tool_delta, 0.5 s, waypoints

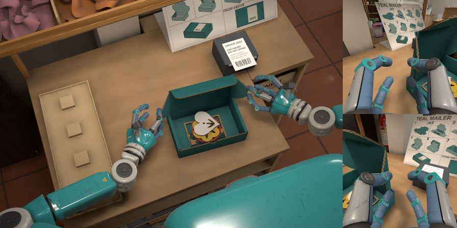R 222 1026 600, -76 18 62, 54 70 46, 40, tips 0 -27 123, 27 0 123, 0 27 123, -27 0 123. L -81 1026 518, 32 18 93, 71 -70 -11, 40, tips 0 27 123, 27 0 123, 0 -27 123, -27 0 123. Base. Camera 1168, -2 89 45, 100 2 0

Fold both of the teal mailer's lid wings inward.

R487484511504496499499t500498500i500500500m500500500r500500500 L486516510495496502500t500500500i500500500m500500500r499500500 B500500500
